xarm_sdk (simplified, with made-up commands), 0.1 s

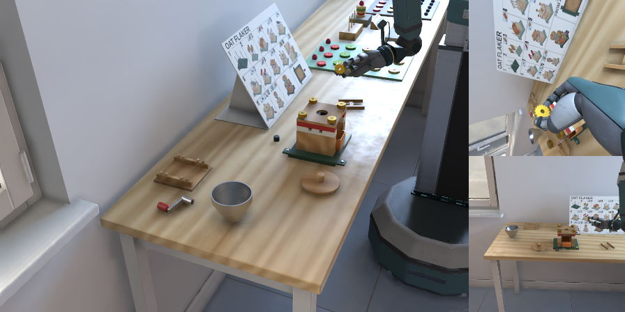R 443 -333 193, 92 -31 23, -4 -67 -74, 14, tips 16 28 125, 15 67 125, 7 45 63. Base. Camera 1874 87 849, -73 -41 -54, -46 89 -5
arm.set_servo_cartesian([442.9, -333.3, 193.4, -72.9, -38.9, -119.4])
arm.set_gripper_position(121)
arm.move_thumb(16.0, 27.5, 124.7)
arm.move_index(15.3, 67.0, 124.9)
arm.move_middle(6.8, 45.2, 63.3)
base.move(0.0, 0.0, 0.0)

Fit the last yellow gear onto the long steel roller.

arm.set_servo_cartesian([453.5, -329.7, 139.3, -74.9, -38.6, -117.2])
arm.set_gripper_position(0)
arm.move_thumb(16.7, 35.5, 122.5)
arm.move_index(16.2, 60.2, 123.2)
arm.move_middle(6.8, 45.2, 63.4)
base.move(-0.1, 0.0, 0.0)
